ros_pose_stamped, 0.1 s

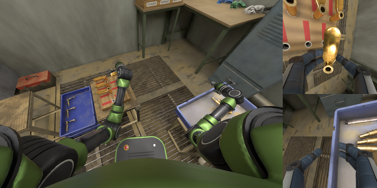R 525 -663 632, 52 -43 -74, -81 -53 -26, 40, tips 0 -29 145, 12 28 147, -12 28 146. L 679 139 708, 48 26 -84, 82 22 53, 28, tips 0 23 145, 12 -23 146, -12 -22 146. Base. Head -4 58. Camera 102 -6 1283, 53 -4 -85, -7 -100 0
right_pose: {position: {x: 0.5251, y: -0.6628, z: 0.6324}, orientation: {x: 0.798, y: -0.483, z: 0.356, w: 0.053}}
right_gripper: {position: 0.0402}
right_thumb: {thumb_x: 0.0000, thumb_y: -0.0292, thumb_z: 0.1453}
right_index: {index_x: 0.0115, index_y: 0.0281, index_z: 0.1469}
right_middle: {middle_x: -0.0115, middle_y: 0.0281, middle_z: 0.1463}
left_pose: {position: {x: 0.6785, y: 0.1390, z: 0.7083}, orientation: {x: 0.567, y: 0.773, z: 0.256, w: 0.121}}
left_gripper: {position: 0.0283}
left_thumb: {thumb_x: 0.0000, thumb_y: 0.0228, thumb_z: 0.1451}
left_index: {index_x: 0.0115, index_y: -0.0233, index_z: 0.1458}
left_middle: {middle_x: -0.0115, middle_y: -0.0219, middle_z: 0.1461}
base: {forward: 0.0000, left: 0.0000, turn_left: 0.000}
head: {pan: -0.070, tilt: 1.012}

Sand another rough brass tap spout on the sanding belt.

right_pose: {position: {x: 0.5064, y: -0.6942, z: 0.6283}, orientation: {x: 0.754, y: -0.581, z: 0.303, w: 0.047}}
right_gripper: {position: 0.0399}
right_thumb: {thumb_x: 0.0000, thumb_y: -0.0298, thumb_z: 0.1453}
right_index: {index_x: 0.0115, index_y: 0.0282, index_z: 0.1468}
right_middle: {middle_x: -0.0115, middle_y: 0.0282, middle_z: 0.1463}
left_pose: {position: {x: 0.6806, y: 0.1479, z: 0.7163}, orientation: {x: 0.563, y: 0.785, z: 0.231, w: 0.115}}
left_gripper: {position: 0.0133}
left_thumb: {thumb_x: 0.0000, thumb_y: 0.0044, thumb_z: 0.1388}
left_index: {index_x: 0.0115, index_y: -0.0066, index_z: 0.1400}
left_middle: {middle_x: -0.0115, middle_y: -0.0050, middle_z: 0.1402}
head: {pan: -0.071, tilt: 1.012}
